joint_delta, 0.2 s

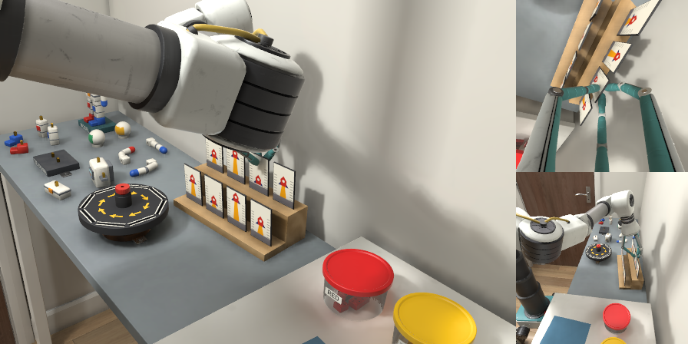R joints 68 19 -81 86 52 -82 67, 702 -22 155, 32 -1 -95, 95 -1 32, 10, tips 0 -12 200, 11 6 200, -10 6 200. Torso joints 474. Base. Camera 28 -644 583, 65 61 -45, 69 -72 4

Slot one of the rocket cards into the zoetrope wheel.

R495501498500495504501490t500505500i495498500m505497500 B500500500
